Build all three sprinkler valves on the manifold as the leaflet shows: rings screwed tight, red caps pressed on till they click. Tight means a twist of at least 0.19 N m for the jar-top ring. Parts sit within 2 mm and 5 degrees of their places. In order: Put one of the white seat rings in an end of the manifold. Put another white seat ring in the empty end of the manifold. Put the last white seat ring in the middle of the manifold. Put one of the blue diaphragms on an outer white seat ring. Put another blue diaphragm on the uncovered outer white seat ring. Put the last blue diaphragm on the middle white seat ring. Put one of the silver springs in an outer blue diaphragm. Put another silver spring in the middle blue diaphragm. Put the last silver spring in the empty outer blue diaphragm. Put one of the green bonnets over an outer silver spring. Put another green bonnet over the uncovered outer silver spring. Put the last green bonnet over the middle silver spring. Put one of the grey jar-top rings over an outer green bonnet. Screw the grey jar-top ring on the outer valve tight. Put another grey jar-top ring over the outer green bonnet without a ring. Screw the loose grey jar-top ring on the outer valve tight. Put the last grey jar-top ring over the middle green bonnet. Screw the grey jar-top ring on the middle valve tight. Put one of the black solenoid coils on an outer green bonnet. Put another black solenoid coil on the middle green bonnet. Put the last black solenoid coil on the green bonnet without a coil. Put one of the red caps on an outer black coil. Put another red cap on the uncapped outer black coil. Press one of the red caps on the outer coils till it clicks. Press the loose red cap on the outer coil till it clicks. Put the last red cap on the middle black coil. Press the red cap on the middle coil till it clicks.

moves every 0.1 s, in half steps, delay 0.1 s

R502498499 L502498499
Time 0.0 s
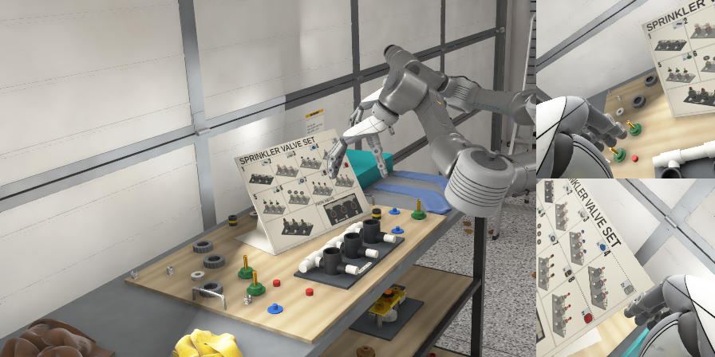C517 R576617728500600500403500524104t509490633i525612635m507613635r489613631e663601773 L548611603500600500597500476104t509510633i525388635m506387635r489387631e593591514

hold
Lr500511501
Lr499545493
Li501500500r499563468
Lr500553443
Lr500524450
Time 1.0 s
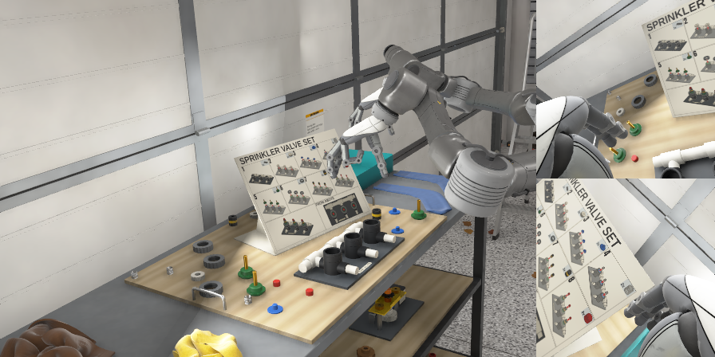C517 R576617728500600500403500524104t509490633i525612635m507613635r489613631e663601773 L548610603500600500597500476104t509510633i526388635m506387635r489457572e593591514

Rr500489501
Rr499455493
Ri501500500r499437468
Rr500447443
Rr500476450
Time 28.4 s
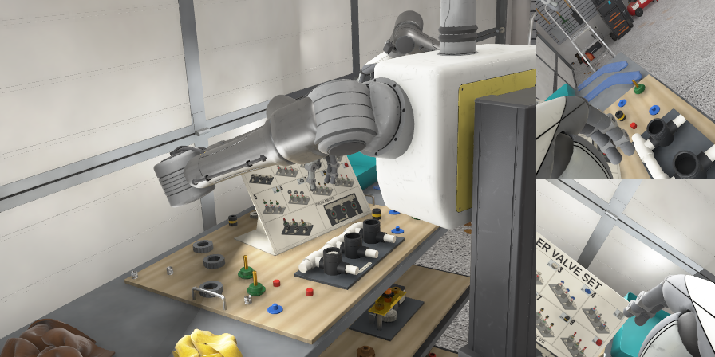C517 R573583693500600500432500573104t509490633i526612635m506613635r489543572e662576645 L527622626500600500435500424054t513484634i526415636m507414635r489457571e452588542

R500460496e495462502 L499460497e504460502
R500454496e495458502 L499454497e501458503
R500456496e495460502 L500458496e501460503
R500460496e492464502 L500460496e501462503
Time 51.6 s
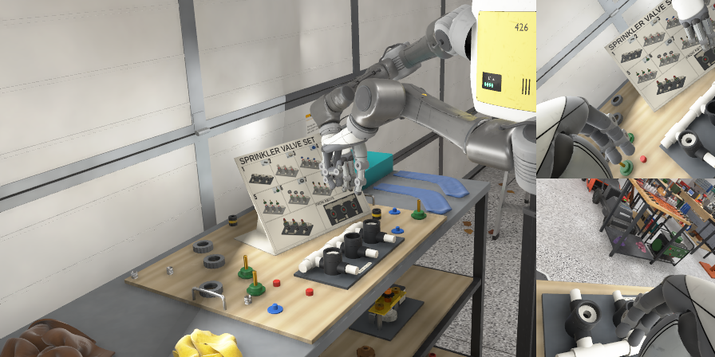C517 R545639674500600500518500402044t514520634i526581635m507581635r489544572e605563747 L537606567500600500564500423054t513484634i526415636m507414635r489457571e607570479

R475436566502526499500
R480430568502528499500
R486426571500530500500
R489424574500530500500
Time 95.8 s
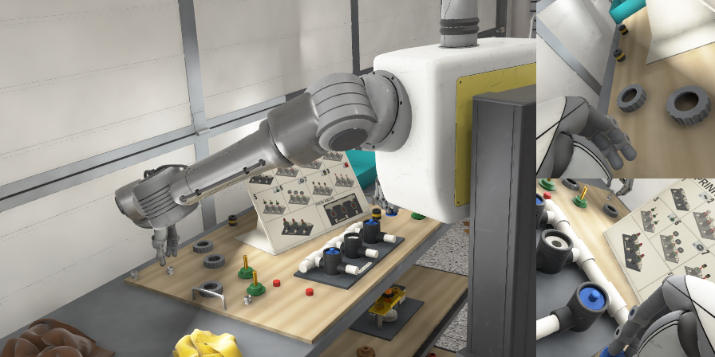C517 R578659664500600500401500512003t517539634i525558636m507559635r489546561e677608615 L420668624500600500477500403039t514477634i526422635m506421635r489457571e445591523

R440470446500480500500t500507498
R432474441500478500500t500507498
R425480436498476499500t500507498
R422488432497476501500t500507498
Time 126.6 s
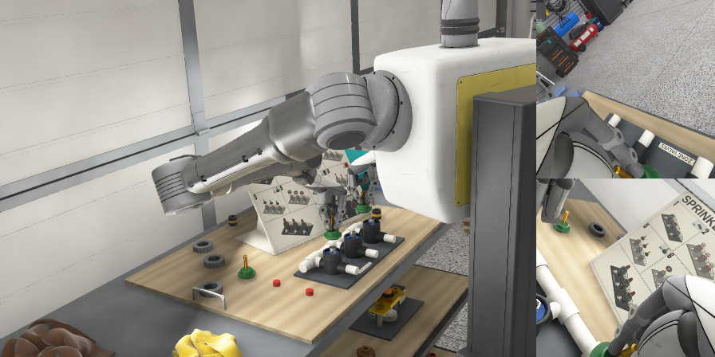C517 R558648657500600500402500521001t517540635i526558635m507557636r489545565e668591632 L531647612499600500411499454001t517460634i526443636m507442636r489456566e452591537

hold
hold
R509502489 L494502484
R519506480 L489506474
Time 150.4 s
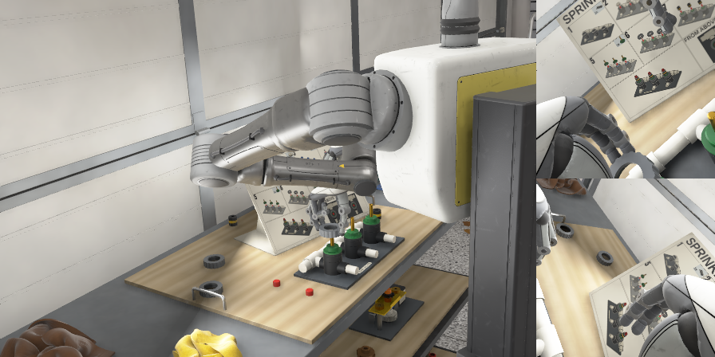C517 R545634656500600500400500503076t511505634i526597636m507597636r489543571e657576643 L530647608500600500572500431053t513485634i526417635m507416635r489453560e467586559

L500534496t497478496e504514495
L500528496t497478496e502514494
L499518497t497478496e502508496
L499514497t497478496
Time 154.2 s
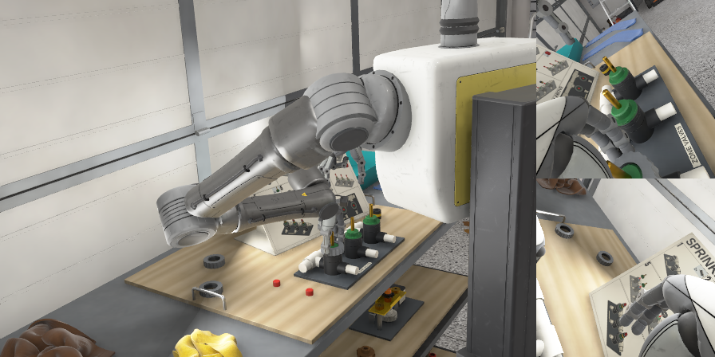C517 R545634656500600500400500503076t511505634i526597636m507597636r489543571e657576643 L530660607500600500460500409053t513485634i526417635m507415635r489453560e454603526

Lt495479496e583606444
Lt495479496e595602449
Lt495479496e610596456
Lt495479496e622588463
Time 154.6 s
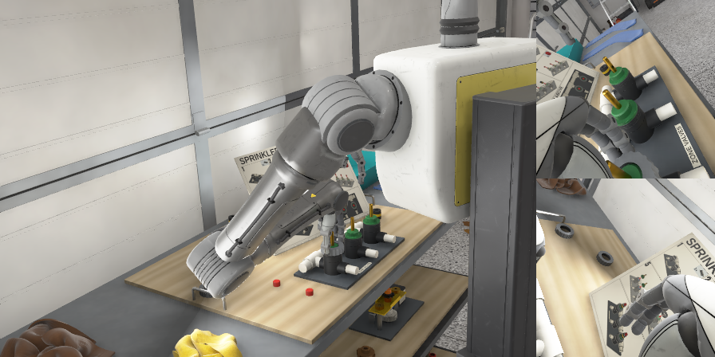C517 R545634656500600500400500503076t511505634i526597636m507597636r489543571e657576643 L531660607500600500460500409053t513485634i526417635m507415635r489453560e469624514

Lt495479496e634578472
Lt495479496e645568481
L500500496t495478496e617544491
Lt495478496i499510499e561520500
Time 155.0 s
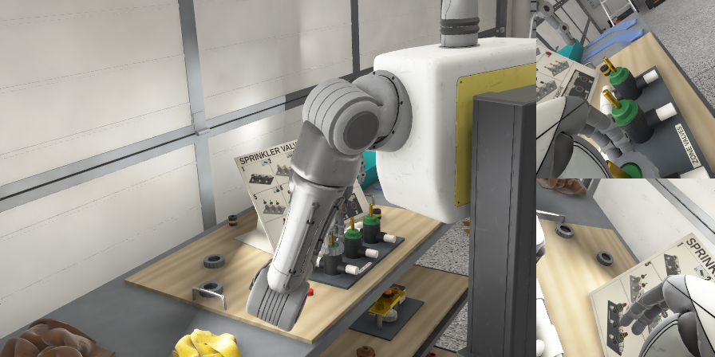C517 R545634656500600500400500503076t511505634i526597636m507597636r489543571e657576643 L531660607501600501460501408053t513485634i526417635m507416635r489453560e496641507

Lt495479496
Lt495478496
Lt495479497
Lt496484498i500508499m500508499
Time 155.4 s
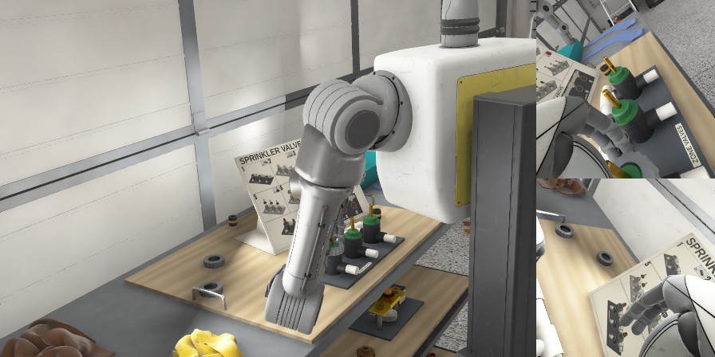C517 R545634656500600500400500503076t511505634i526597636m507597636r489543571e657577643 L531660607500600500460500408053t513485634i526417636m507415635r489453560e503643507

Lt498495500i500503500m500503500e490496502
Lt500501500i500499500m500499500e481494503
L500500496500498500500e477492503
L500500496500494500500i500499500m500499500e482494501
L499500497500486500500t500501500i500499500
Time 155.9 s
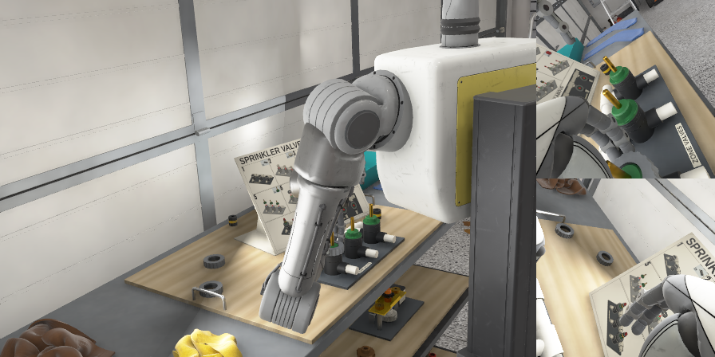C517 R545634656500600500400500503076t511505634i526597636m507597636r489543571e657577643 L531660607500600500460500408056t512487634i526415636m507414636r489453560e501642507

L497498497500472500500t500503500i500497500m500498500e521506496
L500498496500448500500m500498500e517506496
L500498496500428500500t500501500e502500505
L499500497500418500500e494496519
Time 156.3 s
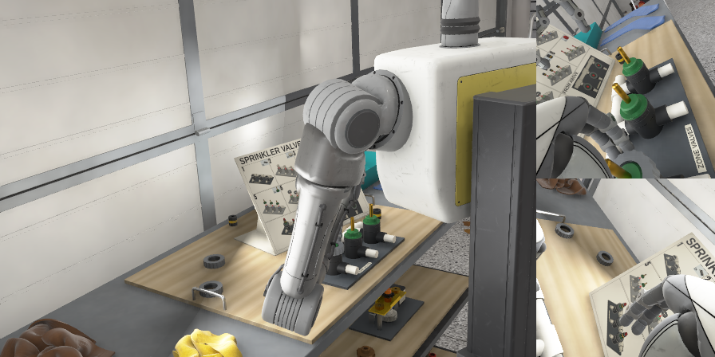C517 R545634656500600500400500503076t511505634i526597636m507597636r489543571e657576643 L530660607500600500475500403060t512488634i526413636m507412636r489453560e503643505

L498500499500418500500t500499500i500499500r500501502e494492534
L498498499499430502500e494490539
L498496499501444503500e509494534
L499498497501462503500t500499500r500501504
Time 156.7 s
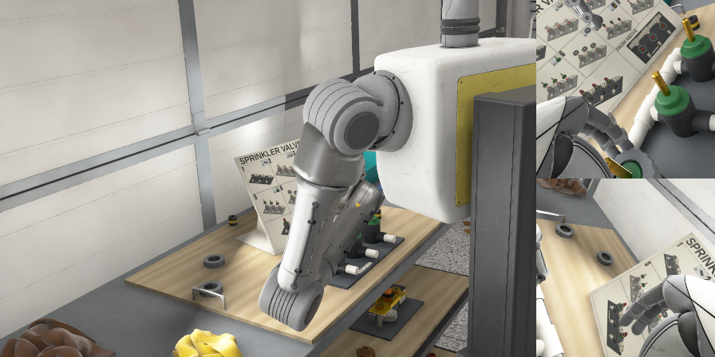C517 R545633656500600500400500503076t511505634i526597636m507597636r489543571e657576643 L530660607500600500536500407061t512489634i526411636m507411636r489454562e502642510

L500500496500476500500r500501506
L502498496500488500500r500501506
Lr500501505
hold
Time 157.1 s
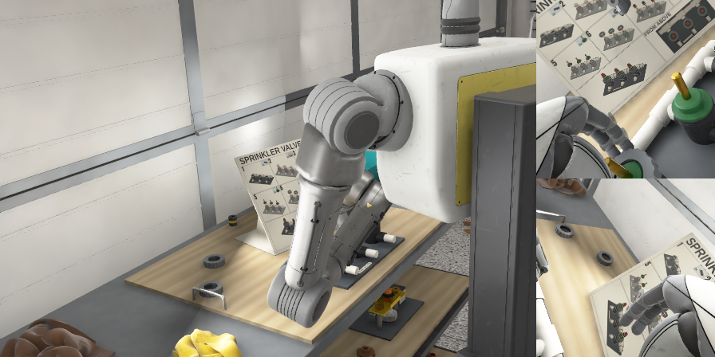C517 R545634656500600500400500503076t511505634i526597636m507597636r489543571e657576643 L530660607500600500554500416061t512488634i526411636m507411636r489455568e506643512

Lr500501502
Lt500498500i500502500m500502500
L499498497500502500500t501495500i500505500m500506500
L499498497500506500500
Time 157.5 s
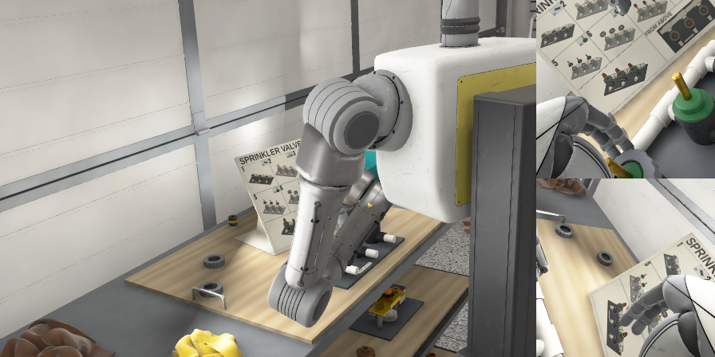C517 R545634656500600500400500503076t511505634i526597636m507597636r489543571e657576643 L530660607500600500554500416060t512488634i526411636m507411636r490457571e506643513

L499500497500514500500t501495500i500500499m500502499
L499500497500524500500i499502500m500502499
L500498496500544500500t501489499i499506499m500506498r500499498e439484491
L499498497501566498500t501482497i499511499m500510498r500500497
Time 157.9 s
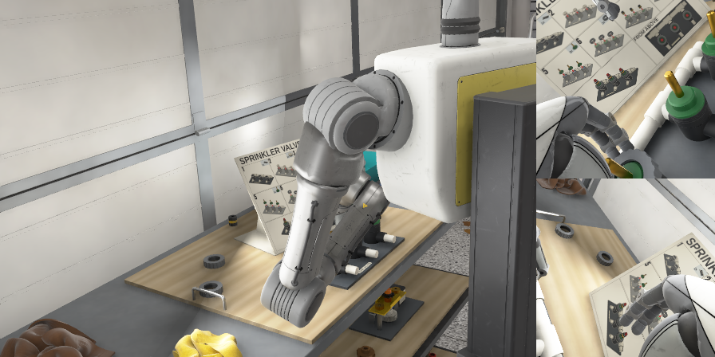C517 R545634656500600500400500503076t511505634i526597636m507597636r489543571e657576643 L530660607499600500543500410055t513484634i526413635m507414635r490457571e503642512

L499498497501586498500t501480497i499512499m500511498r500500497
L499498497501598498500t501480497m500511498r500500497
L501498498501604498500t501480497r500500497
L502498496499606497500t501480497r500500497
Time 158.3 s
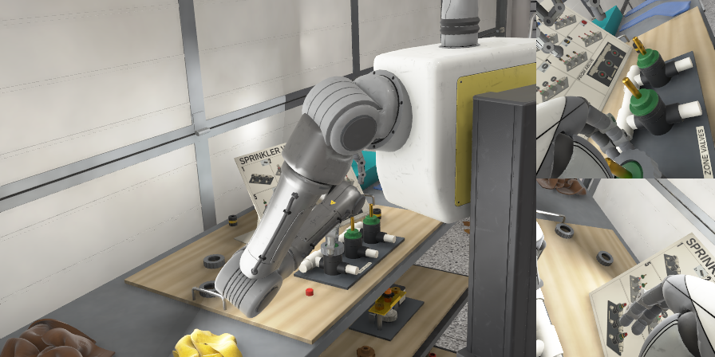C517 R545634656500600500400500503076t511505634i526597636m507597636r489543571e657576643 L530660607499600500490500400052t513483634i526414635m507415635r490456567e482634511

L500498496499606497500t501480497r500500497
L500498496499606497500t501480497r500499497
R502498496 L500498496499606497500t501480497r500499497
L500498496497604497500t501480497e465396598
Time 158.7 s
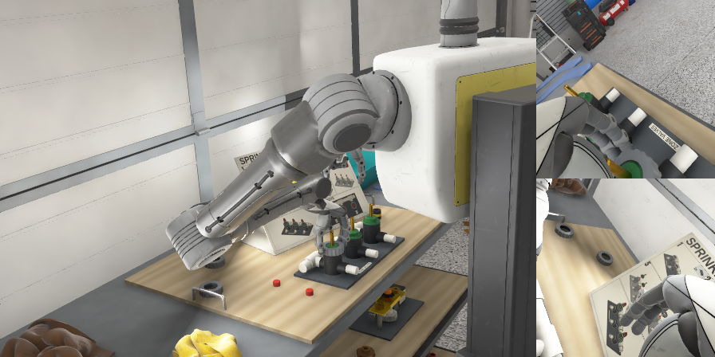C517 R545634656500600500400500503076t511505634i526597636m507597636r489543571e657576643 L530660607499600501418499442052t513483634i525414636m507415635r489456563e459612521

L500498496496604498500t500480497r500499498
L500498496498606499500t500480497
L500498496498606499500t500480497r499498499
L500498496498602499500t500480497
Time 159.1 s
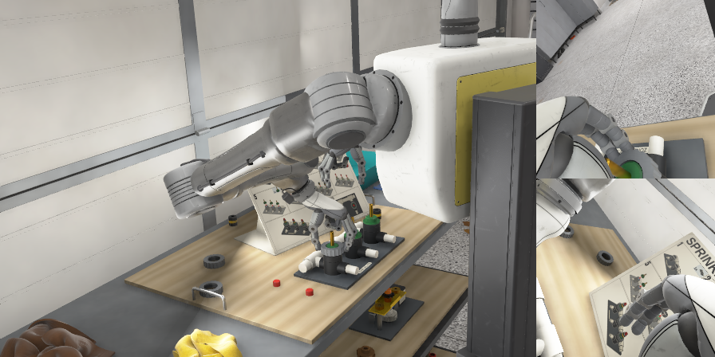C517 R545634656500600500400500503076t511505634i526597636m507597636r489543571e657576643 L530660607500600501401500514052t513483634i525414636m507415635r489455561e456594541

L500498496497588501500t500479497
L500498496497570501500t500479496
L500498496499548502500t500479496
L500498496500530500500t500479496
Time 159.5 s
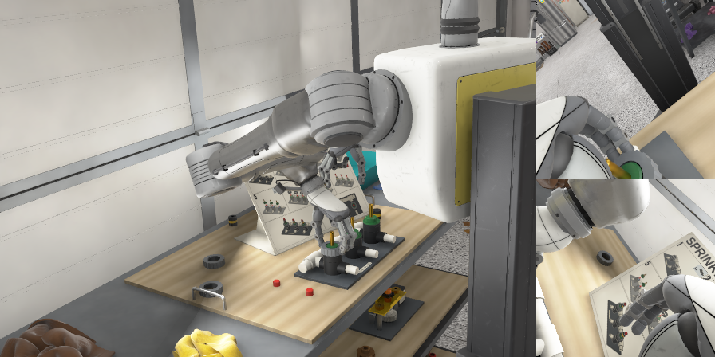C517 R545634656500600500400500503076t511505634i526597636m507597636r489543571e657576643 L530660607501600500425500567052t513484634i525415636m507416635r489453560e466590556

L498498495500514500500t500479496
Lt500478496i500509499
Lt500478496
Lt500478496
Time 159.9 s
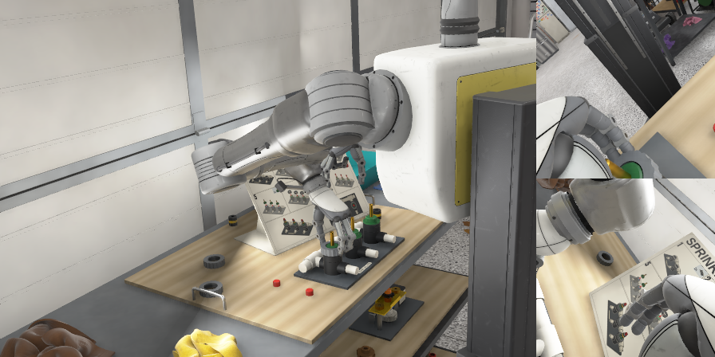C517 R545634656500600500400500503076t511505634i526597636m507597636r489543571e657576643 L530660607501600500432501574052t513484634i525416636m507416635r489453560e468589559

L500498496500500500500t500478496
Lt500478496
Lt499479496
Lt499479496
Lt499481497i499508499m500508498
Lt500492499i500503499m500503499
L498498495502498501500t500500501i500499500m500499500
L497498497501496503500t500501500
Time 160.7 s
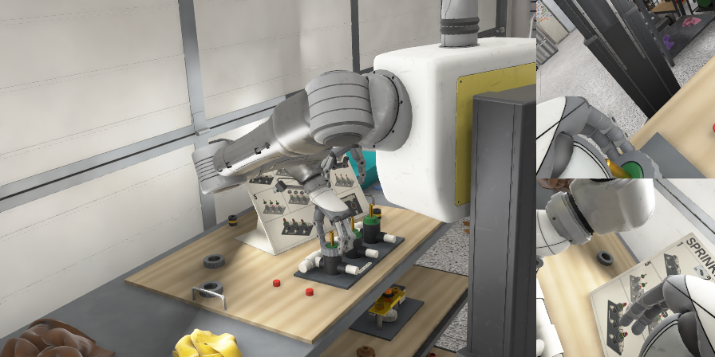C517 R545634656500600500400500503076t511505634i526597636m507597636r489543571e657576643 L530660607501600500433501574053t513485634i526415635m507416635r489453560e468589559

L497498497499492502500i500499500m500499500
L499498497500484500500t500500499i500499500m500499500
L499498497501470498500t500501500i500498500m500498500
L499500497502442501500t500502500i500497500m500497500
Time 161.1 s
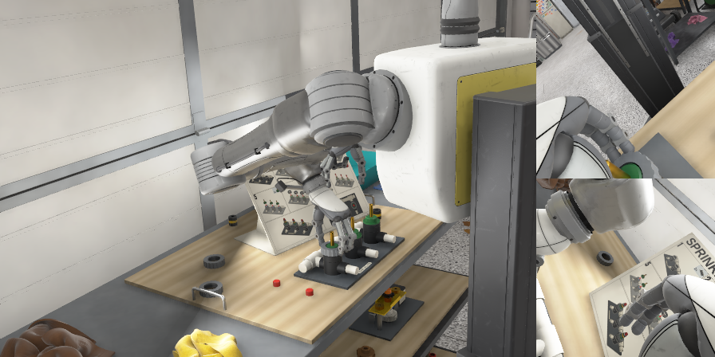C517 R545634656500600500400500503076t511505634i526597636m507597636r489543571e657576643 L530660607500600500429500570057t512487634i526414635m507414635r489453560e467589558

L499500497502416501500t500502500m500498500
L499498497501400498500t500501500m500498500r500501502
L499498497501394498500t500499500m500499500r500502505
L499498497503392499500r501503507
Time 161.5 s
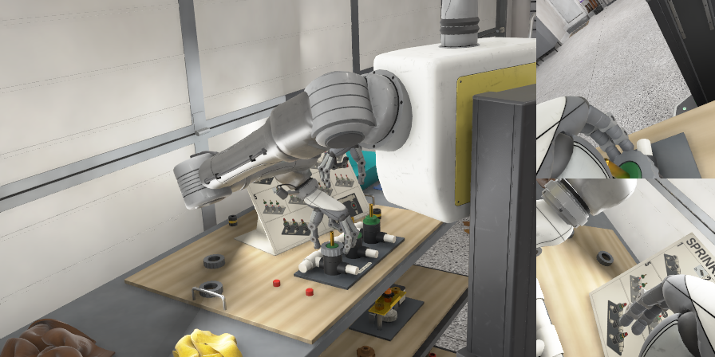C517 R545634656500600500400500503076t511505634i526597636m507597636r489543571e657576643 L530660607499600499403499524061t512489634i526411635m507411635r489453561e459593546

L502498496503394499500r501502507
L502498496503394499500t500499500r500501505
L503498497504394500500e537604407
L503498497504394500500
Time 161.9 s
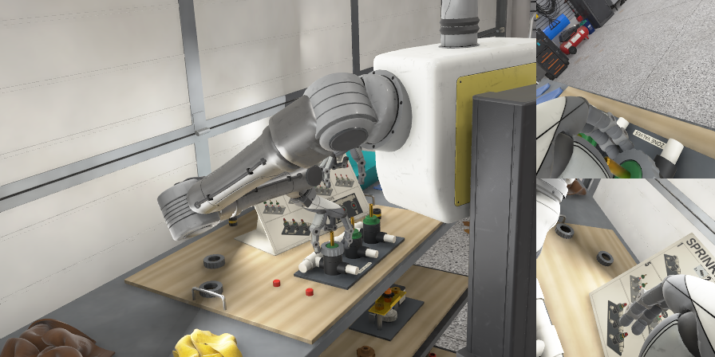C517 R545634656500600500400500503076t511505634i526597636m507597636r489543571e657576643 L530660607499600498414498450061t512488634i526411635m507411635r489457569e455603528

L502498496504394500500r500500501
L501498498504394502500
L503498499503392503500
L503498499501392503500
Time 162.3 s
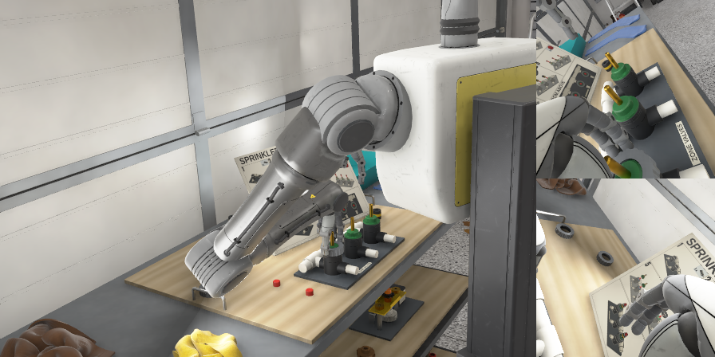C517 R545633656500600500400500503076t511505634i526597636m507597636r489543571e657577643 L530660607501600499472499404061t512487634i526411635m507411635r489457571e471626513

L501498498501394503500
L501498498500408504500
L501498498500426504500
L501498498500448504500
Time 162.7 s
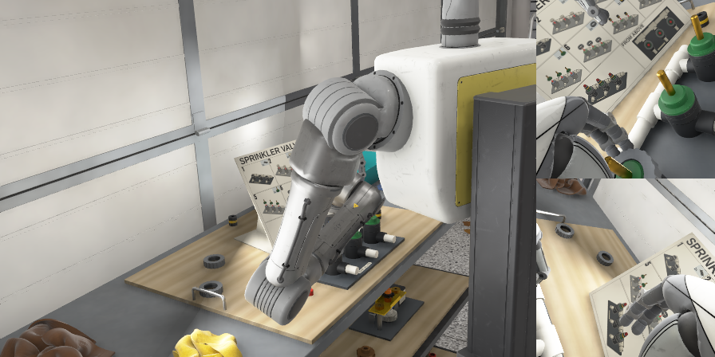C517 R545634656500600500400500503076t511505634i526597636m507597636r489543571e657577643 L530660607501600499543499410061t512487634i526411635m507411635r489457571e498641513

L501498498501466503500r500500501e539504516
L501498498501482503500
hold
hold
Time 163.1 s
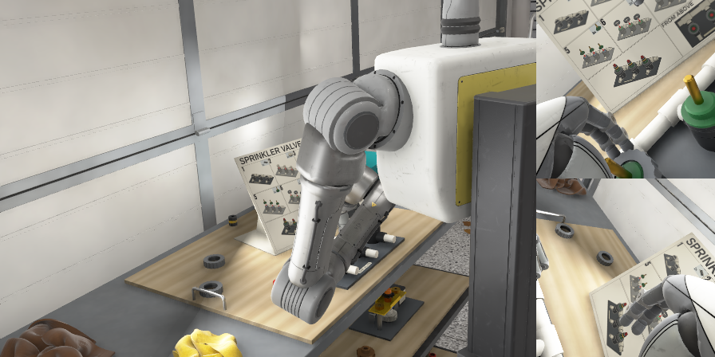C517 R545634656500600500400500503076t511505634i526597636m507597636r489543571e657576643 L530660607500600500566500425061t512487634i526411635m507411635r489457571e508642515

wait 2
Lt500497500i500503500m500503500
L499498497500504500500t501495500i500505500m500505500
L499498497500514500500i500505500m500505500
L499498497500526500500t500501500i499500500m500505500
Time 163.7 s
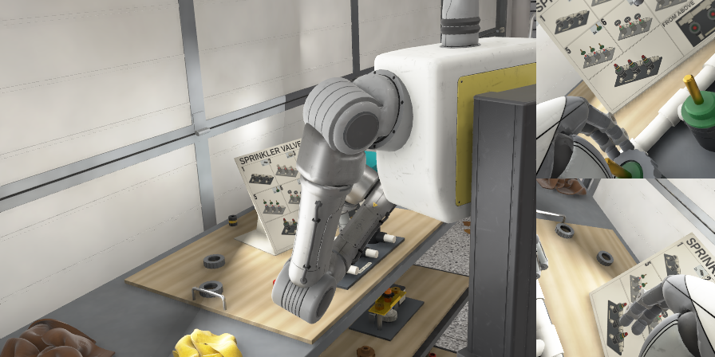C517 R545634656500600500400500503076t511505634i526597636m507597636r489543571e657577643 L530660607500600500566500425058t513486634i526412635m507412635r489457572e508642516

L499498497500548500500t500495500i499502500m500502500r500500499
L500498496501572498500t501487499i499506500m500505499r500500497e406474482
L500500496501594498500t501479497i500510499m500508498
L499500497501606498500t501479496i500511498m500510497r500500497
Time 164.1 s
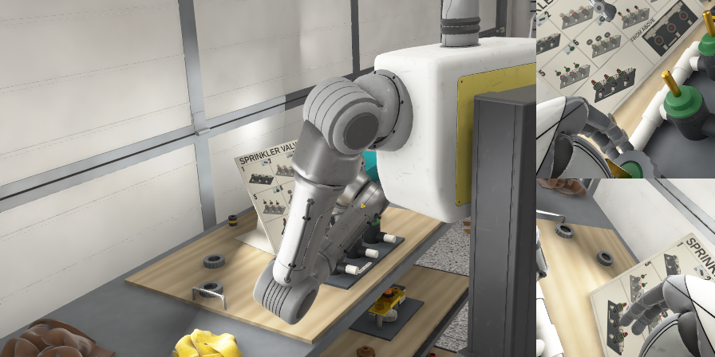C517 R545634656500600500400500503076t511505634i526597636m507597636r489543571e657577643 L530660607499600500537500407054t513484634i525414636m507415636r489457570e496640513

L499498497501612498500t501479496i499512498m500511497r500500497
L499498497499614497500t501479496r500500497
L500498496499616497500t501479497r500500497
L500498496500614496500t501479497r500499497
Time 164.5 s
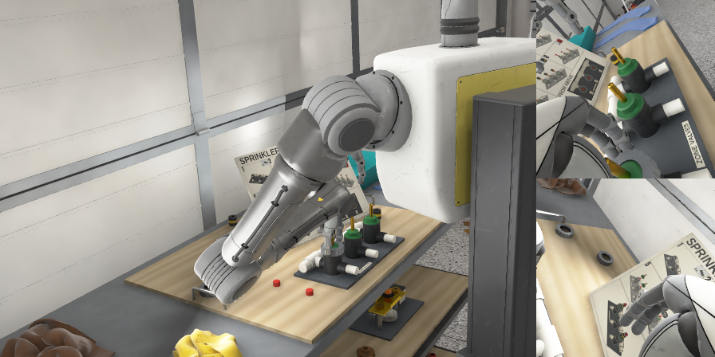C517 R545634656500600500400500503076t511505634i526597636m507597636r489543571e657577643 L530661607498600500460499408052t513483634i526415635m506415635r489456566e469624514

L500498496498614495500t501479497r500499497
L499498497497614497500t501479496r500499497e461378607
L499498497498612499500t501479496r500499497
L500498496498610499500t501479496
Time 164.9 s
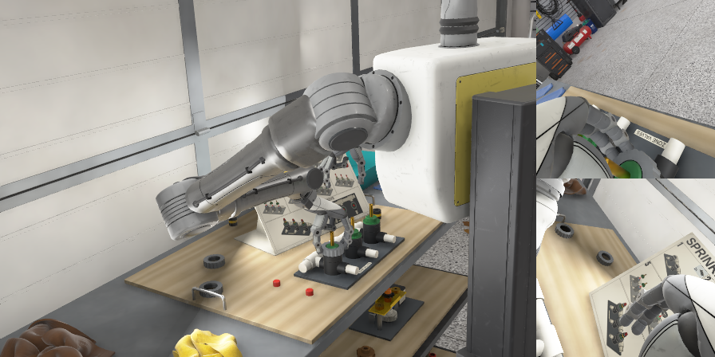C517 R545634656500600500400500503076t511505634i526597636m507597636r489543571e657576643 L530661607499600501410499457052t513483634i526414635m506415635r489456563e454598532

L500496496496596498500t501479497r500499499
L500496496496576498500t500479497r500499499
L500496496498552499500t500479496
L500496496500532500500t500479496
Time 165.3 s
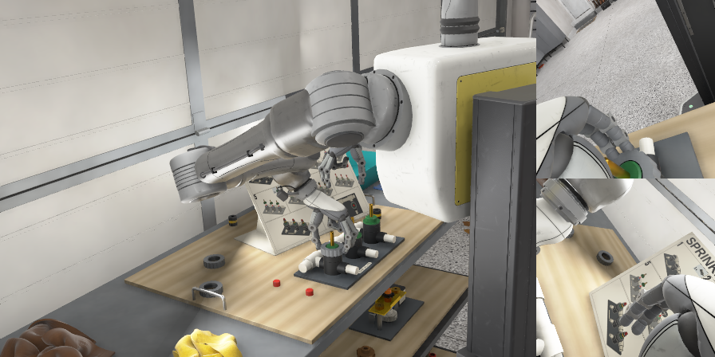C517 R545634657500600500400500503076t511505634i526597636m507597636r489543571e657576643 L530661607500600501404500528052t513483634i526415635m506415635r489454561e459589549

L500498496499516502500t500479496
Lt500478496
Lt500478496
Lt500478496
